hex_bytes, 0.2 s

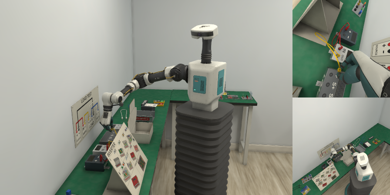R -251 757 1712, 18 91 37, -35 41 -84, 0, tips 14 37 124, 16 58 126, 7 45 62, -10 42 56, -22 42 51. Base. Camera 920, 0 30 96, 100 1 0

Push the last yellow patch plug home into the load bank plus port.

7437E28B8695A40795FFF800800800800800800800800800800800800800800800800800800
